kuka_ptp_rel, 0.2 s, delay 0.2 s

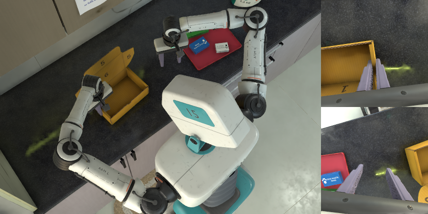R joints 118 50 -113 105 -73 84 -99, 448 -245 124, 0 0 -100, 50 87 0, 64. L joints 106 21 -114 83 -72 74 -123, 510 102 50, -1 0 -100, 0 100 0, 9. Torso joints 316. Base. Camera -130 371 1619, 28 -27 -92, -70 -71 0

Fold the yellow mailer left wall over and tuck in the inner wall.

R: PTP_REL {A1 1.10, A2 5.03, A3 -2.18, A4 -2.01, A5 -1.48, A6 0.81, A7 11.24}
R: GRIP(68.7)
L: PTP_REL {A1 -0.20, A2 -0.37, A3 0.01, A4 -0.73, A5 0.04, A6 0.03, A7 -0.32}
L: GRIP(29.6)
SET_torso({t1 0.9})
